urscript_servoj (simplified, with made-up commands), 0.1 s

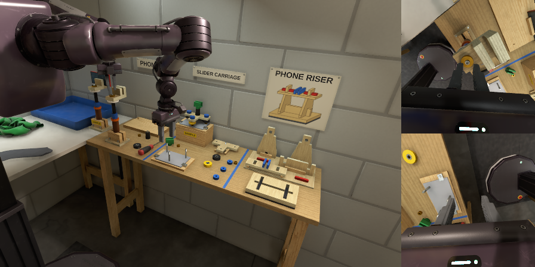R joints 102 60 -124 113 -66 -3 -120, 411 -283 202, 0 0 -100, -99 16 0, 50. L joints 119 20 -132 89 -59 27 -151, 543 137 309, 1 0 -100, 80 -60 1, 18. Torso joints 874. Base. Camera -313 -772 649, 81 38 -44, 44 -90 5
right: servoj([1.7826, 1.0450, -2.1573, 1.9687, -1.1599, -0.0559, -2.0953])
right: rq_move(140)
left: servoj([2.0796, 0.3549, -2.3064, 1.5549, -1.0235, 0.4717, -2.6286])
left: rq_move(213)
set_torso([0.874])
set_base([0.000, 0.000, 0.0000])

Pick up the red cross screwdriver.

right: servoj([1.6924, 0.9002, -2.1036, 1.8854, -1.1314, -0.0678, -1.7891])
left: servoj([2.0995, 0.3788, -2.2441, 1.5514, -1.1134, 0.4847, -2.3862])
set_torso([0.873])
set_base([0.000, 0.000, 0.0003])
